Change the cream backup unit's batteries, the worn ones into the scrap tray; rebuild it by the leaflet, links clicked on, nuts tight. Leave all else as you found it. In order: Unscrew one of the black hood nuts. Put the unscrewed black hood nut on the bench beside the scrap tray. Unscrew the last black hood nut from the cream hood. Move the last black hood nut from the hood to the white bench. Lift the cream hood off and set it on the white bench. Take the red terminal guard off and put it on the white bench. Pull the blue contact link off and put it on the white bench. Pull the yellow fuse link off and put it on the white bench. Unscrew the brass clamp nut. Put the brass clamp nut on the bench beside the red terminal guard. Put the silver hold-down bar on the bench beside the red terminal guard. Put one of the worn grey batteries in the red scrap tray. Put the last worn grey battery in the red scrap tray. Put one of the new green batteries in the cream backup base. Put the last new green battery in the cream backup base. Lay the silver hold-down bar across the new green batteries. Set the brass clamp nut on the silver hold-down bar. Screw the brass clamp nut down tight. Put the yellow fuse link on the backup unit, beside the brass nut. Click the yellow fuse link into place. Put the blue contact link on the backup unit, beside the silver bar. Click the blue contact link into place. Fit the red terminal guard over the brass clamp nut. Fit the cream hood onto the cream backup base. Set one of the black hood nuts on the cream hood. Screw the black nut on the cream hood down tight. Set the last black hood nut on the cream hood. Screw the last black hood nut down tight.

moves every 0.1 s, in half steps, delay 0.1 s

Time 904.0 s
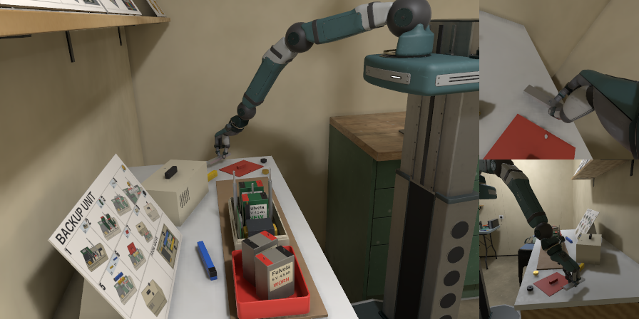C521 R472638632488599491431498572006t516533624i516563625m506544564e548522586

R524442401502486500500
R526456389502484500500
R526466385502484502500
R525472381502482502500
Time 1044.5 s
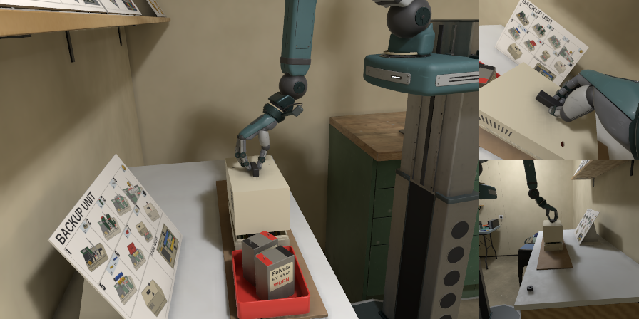C521 R504598491499598482401497489011t515534624i521560626m504560625e550461513

R500504500
R500508500
R502508500
R502508502
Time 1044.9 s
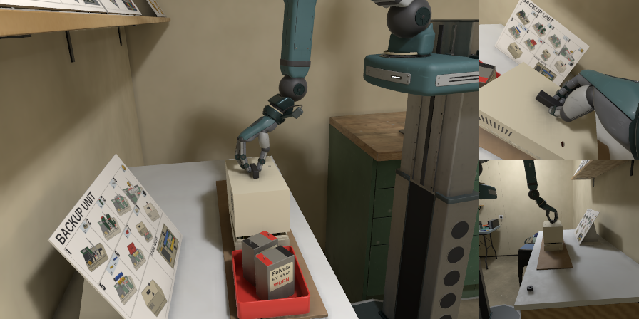C521 R504599491499598482401497489011t515534624i521560626m504560625e549462513

R500508502
R500510500
R500510500
R500508500
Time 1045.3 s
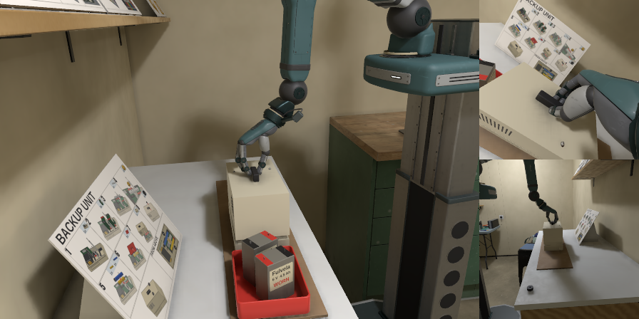C521 R504602491499598482401497489011t515534624i521560626m504560625e548464512

R500508500t503518494m500493497
R500508500
R500510500
R500506502
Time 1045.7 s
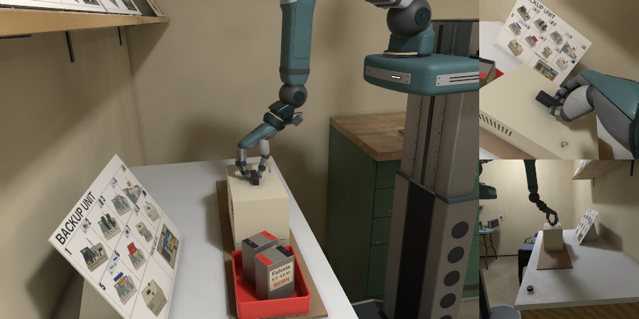C521 R504604491499598482401497489011t515534624i521559626m504560625e546466512

R500496500
R500498500
hold
R502498502
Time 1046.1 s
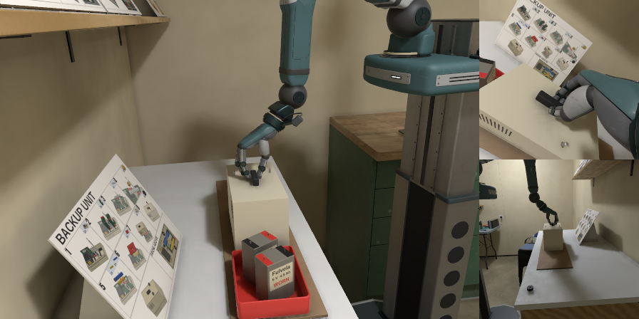C521 R504604491499598482401497489011t516534624i521559626m504560625e546467512

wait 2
R500500502t502516495i500489496m501495498
Rt501507498i500495498m500498499
Rt500499500i500501500m500501500
Rt500497500i499503500m499503500
Rt500495500i499504500m500505500
Rt500490500i500510500m500509500
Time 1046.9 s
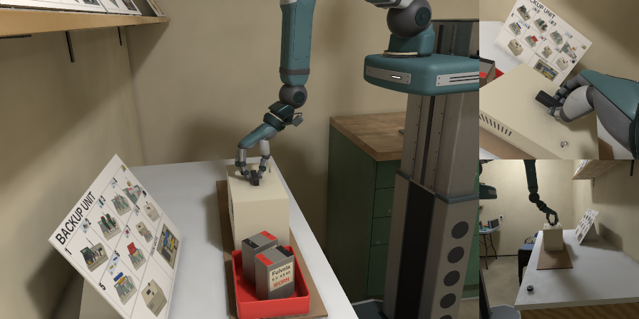C521 R504604491499598482401497489015t516532624i521561626m504561625e546467512

Rt500492500i500508500
Rt499496500m500504500
hold
hold
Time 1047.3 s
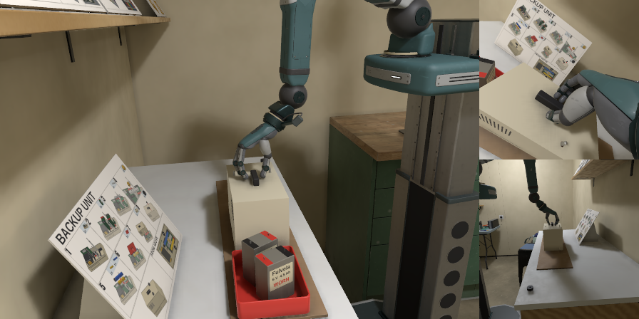C521 R504604491499598482401497489031t515524624i521570626m504570625e546467512

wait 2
R500492500
R500486500
R502488500
hold
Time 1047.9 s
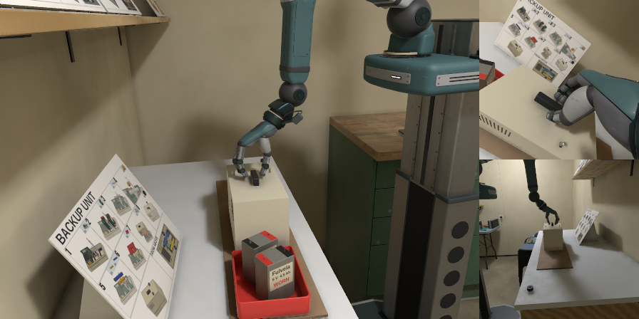C521 R504602491499598482401497489031t515524624i521570626m504570625e547465512

hold
hold
Rt500499500i500501500
Rt500492502i499510502m500491494
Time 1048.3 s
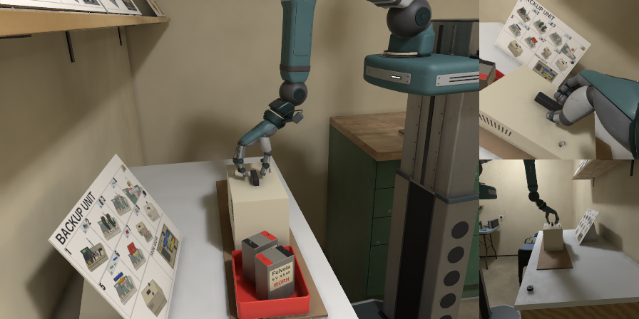C521 R504602491499598482401497489031t515524624i521570626m504570625e547465512

Rt500479501i497523501m501478478
Rt500470499i495530498m502478463
R500500500t501473497i496524496m503483461
Rm502493475
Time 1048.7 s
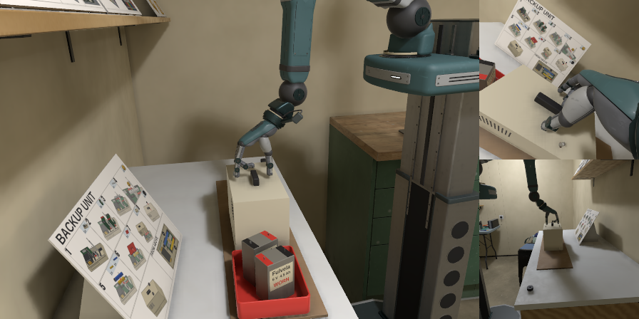C521 R504602491499598482401497489058t515499626i517597626m506547595e547465512

Rt500493498m500498487
Rm500500493
hold
hold
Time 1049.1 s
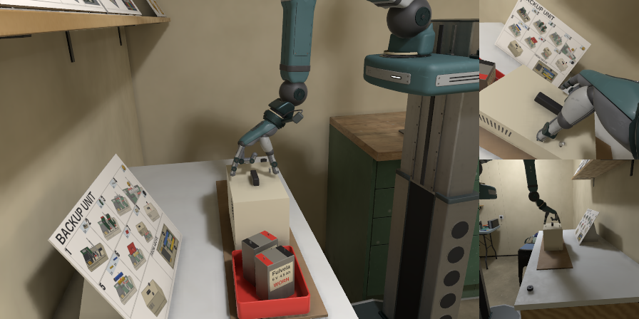C521 R504602491499598482401497489071t515488623i516605624m506543575e547465512

hold
hold
hold
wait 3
R500482504t500512502i499488502
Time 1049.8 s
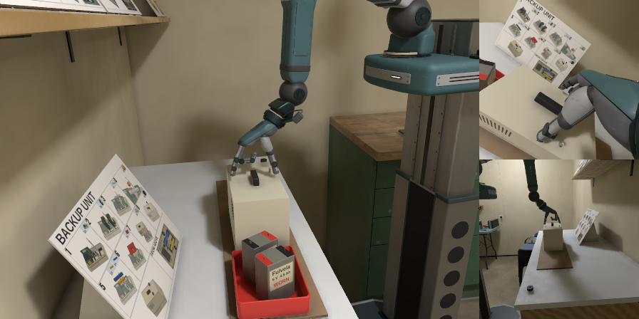C521 R504602491499598482401497489071t515488623i516605624m506544574e547465512

R500466512500502500500t500517502i500482502
R503460540502508500500t500515501i500484501
R508470572502512500500t500511500i500489500
R508488596504516500500t500510500i500489500
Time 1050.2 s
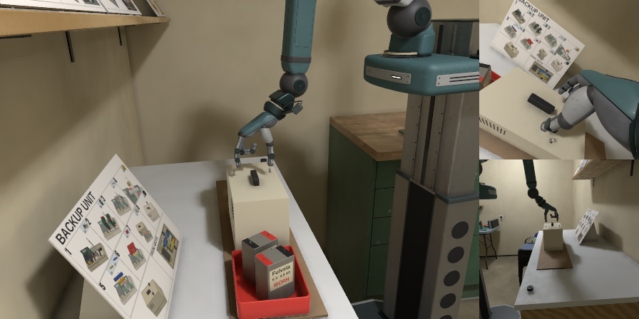C521 R505596496498598482400497493046t515504625i515587625m506544574e550460515

R508508608504520500500t500513500i500488500
R508522612506522500500t500511500i500494500
R510528612506522500500t500508500i500495500
R510530612506522498500t500501499i500494499
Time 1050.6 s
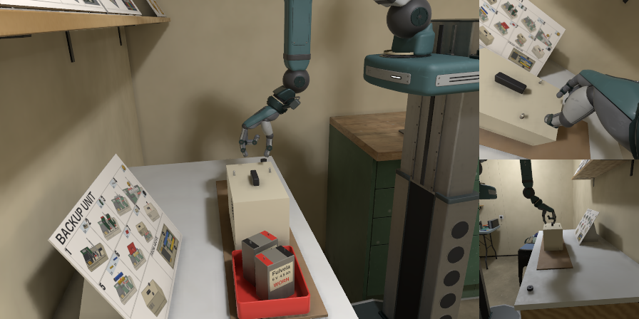C521 R507598517496599485400497506027t515518625i515576626m506544574e548459526

R510532612506522498500t500501500i500497500
R510532612506522498500t500505499i500494499
R508532612506522500500t501513498i501489498m500500497
R510532612506524500500t500501500i500502500m500500501
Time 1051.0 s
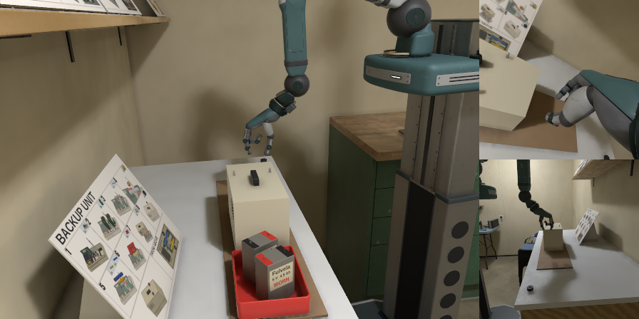C521 R509604539495599489402498522020t515522624i515570625m506543574e544464540

R510532614504524498500t500496501m500500501
R510530614504522498500
R510532612506522498500
R510532612506522498500t500499500
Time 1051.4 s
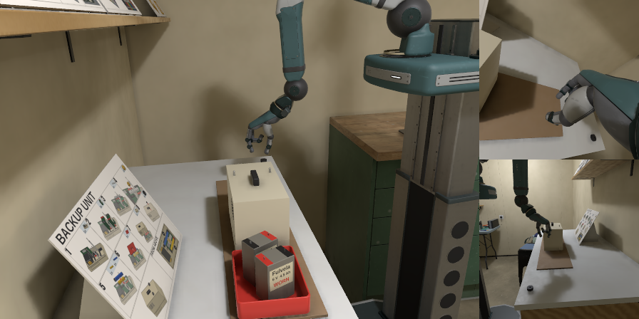C521 R510610561495600493407498537023t515521625i515573625m506543574e543470555

R510532614504520498500
R510530612504520496500
R512530612504520496500
R512530612504518498500
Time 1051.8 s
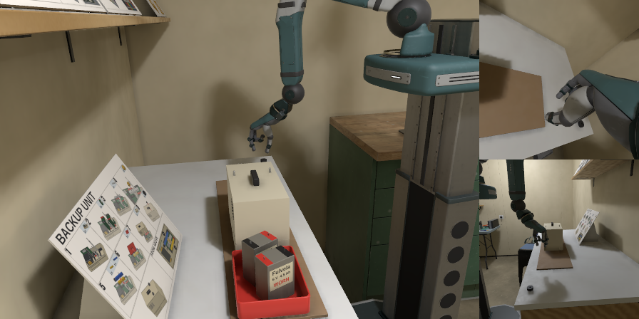C521 R512617583497600496414499550023t515520625i515574625m506543574e545476570

R512530612504518498500
R510530612504516498500
R512532612504516496500
R512532610504514496500
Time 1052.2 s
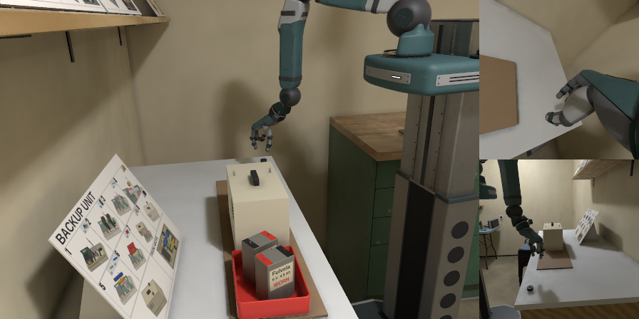C521 R514624605498600499421499561023t515520625i515574625m506543574e549483582

R512532608504514496500
R510538602504512498500
R510544590504510498500
R509542562502506498500
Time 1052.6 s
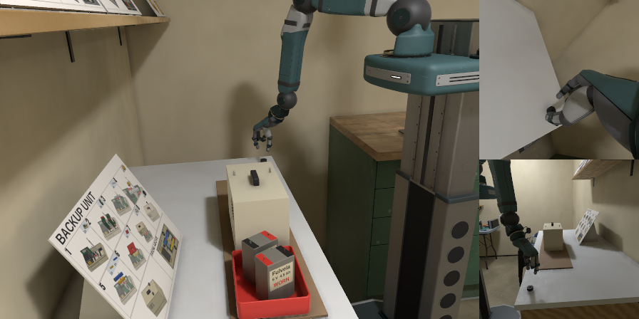C521 R516631626501600501426500568023t515520625i515574625m506543574e555492593

R507532534
R504518514502502500500
hold
R500500500
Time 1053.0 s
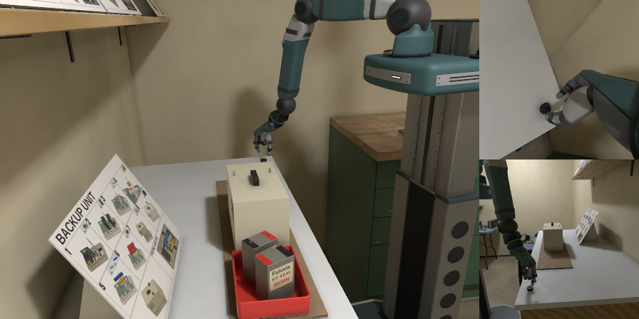C521 R517637633502600501428500569023t515520625i515574625m506543574e557500597

hold
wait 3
R500510498
R500522498
R500532498
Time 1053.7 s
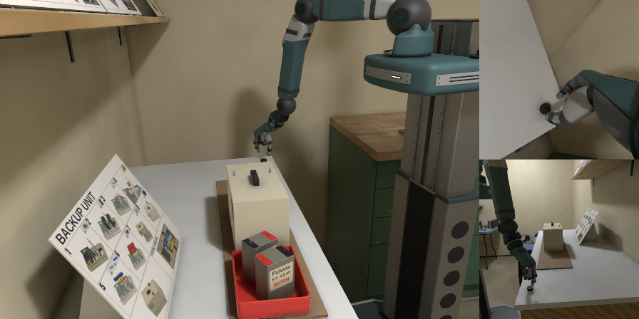C521 R517638632501600501428500569023t515520625i515574625m506543574e557500597

R500536498
R500532498
R500526500
R500514500
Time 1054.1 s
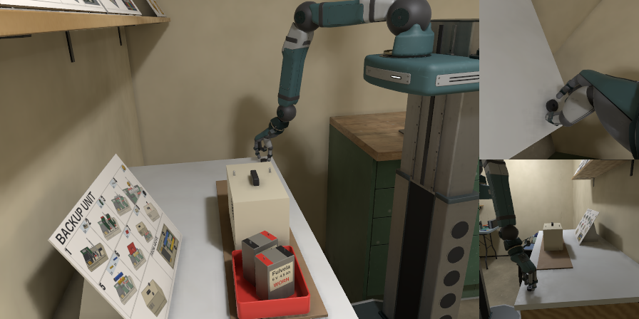C521 R517644632501600501428500569023t515520625i515574625m506543574e556507597

hold
hold
Rt500506500i500496500
R500500500500500500500
Ri500496500
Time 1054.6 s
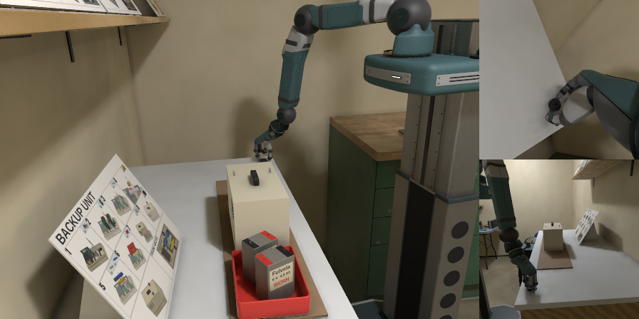C521 R517646632501600501428500569022t515521625i515573625m506543574e556509597

Rt500505500i500496500
Rt500504500i500496500
Rt500505500i500496500
Rt500504500i500496500
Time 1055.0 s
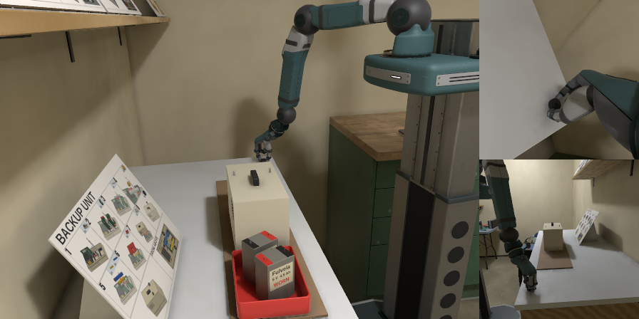C521 R517646632501600501428500569012t515528625i516568625m506543574e556509597

Rt500500499i499500500
Rt500505499i500495499m500500499
Rt500510497i501490497m500500497
Rt501513496i502487496
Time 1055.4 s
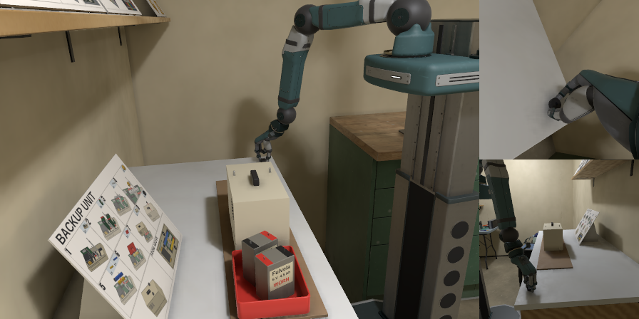C521 R517646632501600501428500569010t515530624i515567625m506543574e556509597

Rm500500497
Rt501513497i502488497m500500497
Rm500500497
Rm500500497
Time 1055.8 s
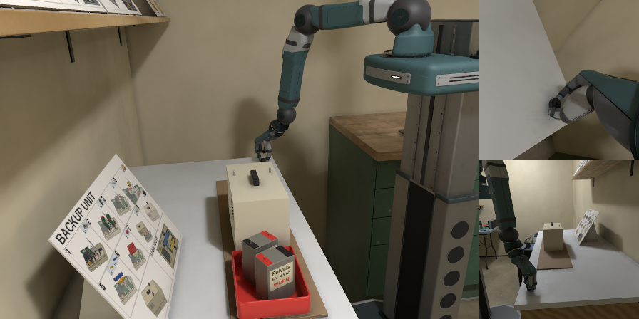C521 R517646632501600501428500569008t515531624i515565625m507544570e556509597

R500498500t501512496m500500497
R500482500
R500462496m500500497
R500438478500496500500
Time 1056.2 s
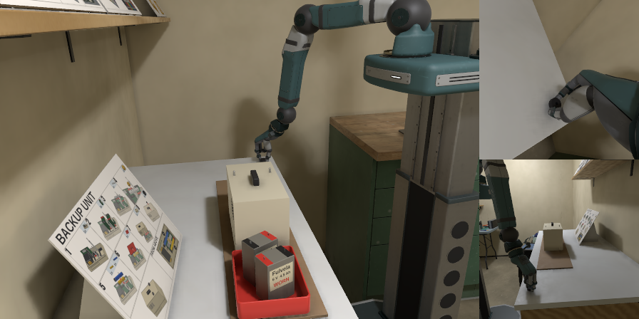C521 R517645632501600501428500569008t515532624i516566625m507544566e556507597

R501424454500492500500
R498424428500488500500m500501498
R498436408500486500500
R498450394498484500500
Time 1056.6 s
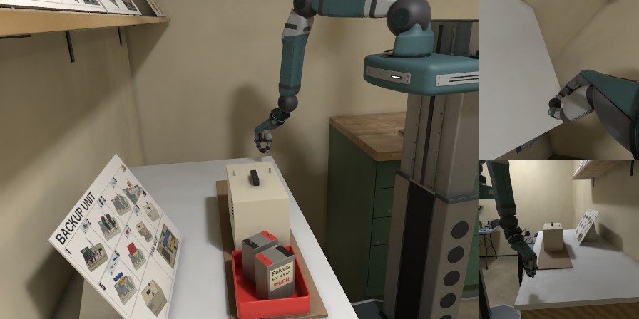C521 R517631624501600502425499566008t515532624i516566625m507544564e555493593

R498458390498482500500
R498464386498480500500
R498466384498478500500
R498468384498476500500
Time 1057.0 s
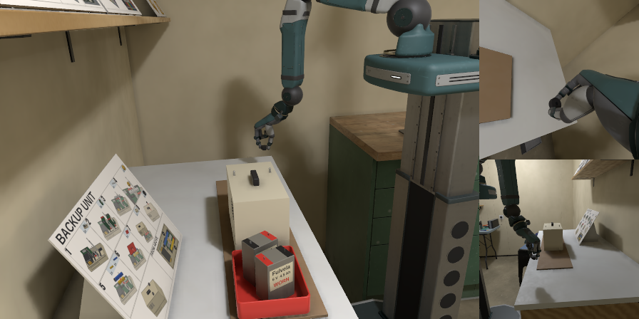C521 R517622603500600502417499556008t515532624i516566625m507545563e550481583

R498468386498476500500
R498466384498474500500
R496466384498474500500
R497468382498472500500
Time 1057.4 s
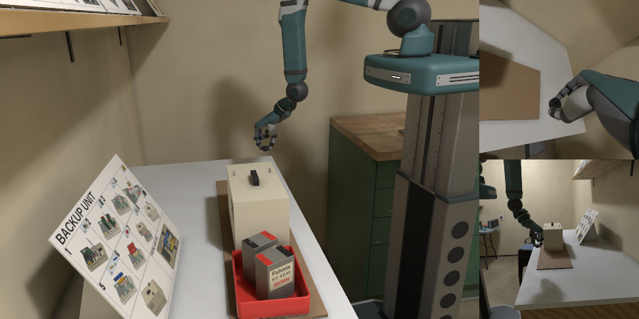C521 R517615580500600502409499541008t515532624i516566625m507545563e546474570

R497468382498472500500
R498466384498470500500
R498466384498470500500
R497466382498468500500
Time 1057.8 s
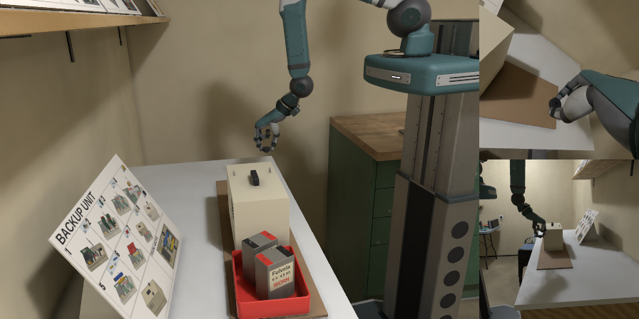C521 R516608557500600501403500523008t515532624i516566625m507545563e544467554

R497466382498468500500
R497466382498468500500t502512497
R499468382498468498500
R499468382498470498500
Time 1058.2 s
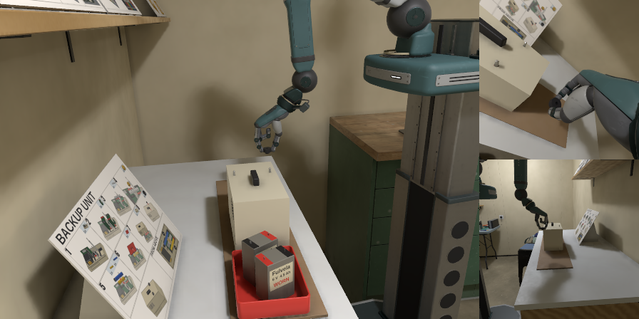C521 R516601535500600501400500501008t515532624i516566625m507545563e546460538

R499470382498470500500
R500480386498472500500
R498496398498474500500
R499516432498484500500
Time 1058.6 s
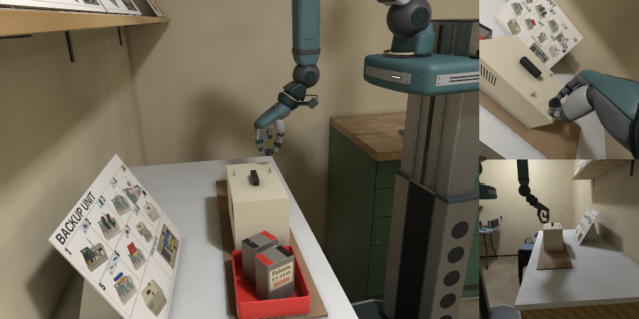C521 R516595512500600501402500479008t515532624i516565625m507545563e552455523

R499528466498492500500
R500520488
hold
R502500498
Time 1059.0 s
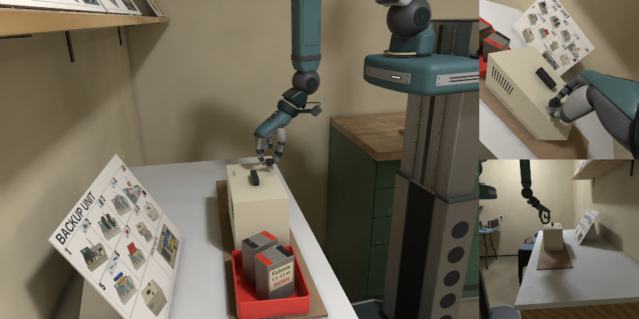C521 R516599503500600500404500472008t515532624i516565625m507545563e550458517

hold
hold
hold
hold
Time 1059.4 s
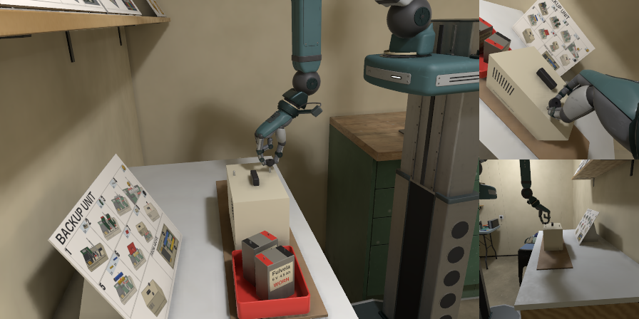C521 R516599503500600500404500472008t515532624i516565625m507545563e550459517

R500502500
R500504502
R498508502
R498508502
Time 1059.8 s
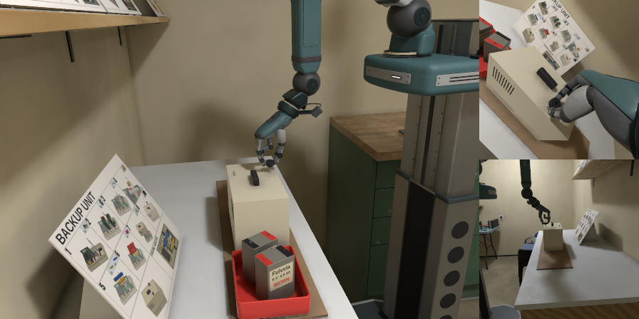C521 R516600503500600500404500472008t515532624i516565625m507545563e550459517

R500508502
R500508500500500500500
R500510500
R500510500
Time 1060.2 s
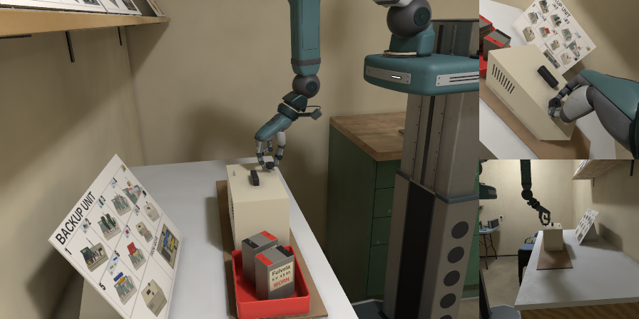C521 R516601503500600500404500472008t515532624i516565625m507545563e549461517

R500510500
R500508500
R500508500
hold
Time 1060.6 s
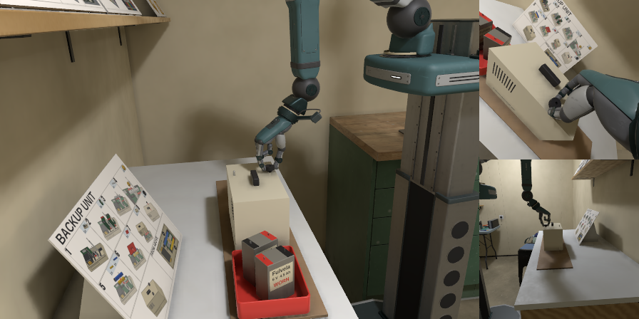C521 R516603503500600500404500472009t516531624i516565625m507545563e547463516

hold
R500500500
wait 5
Rt501507498i501493498m500500501
Rt500496500i500504500m500500502
Rt499495500i501505500m500500503
Rt494497500i506503500
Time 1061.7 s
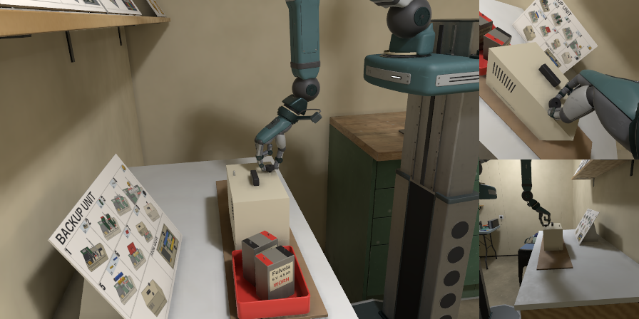C521 R516603503500600500404500472011t515530624i516567625m507545564e547463516

Rt488502500i511498500m500500502
Rt486506500i514494500m500500502
Rt490508500i510493500
Rt498509500i502492499m500500502
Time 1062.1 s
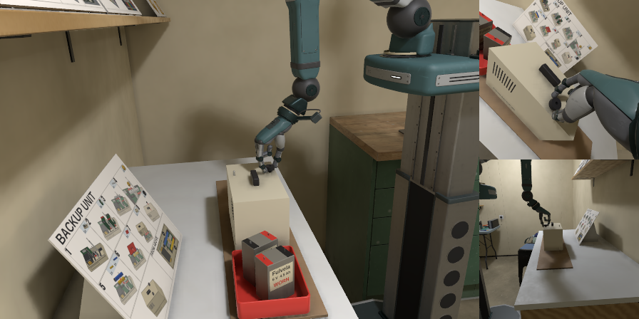C521 R516603503500600500404500472009t502531625i529565625m507545567e547463516

Rt506511499i495489498
Rt510513498i493487496
Rt511508499i494491497
hold
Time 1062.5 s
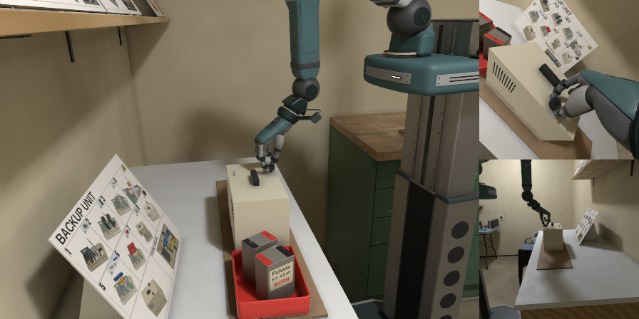C521 R516603503500600500404500472000t503537624i528560625m507545568e547463516

Rt511507498i495491497m500500501
Rt511508497i494491496
Rt512509497i493491496
Rt513510496
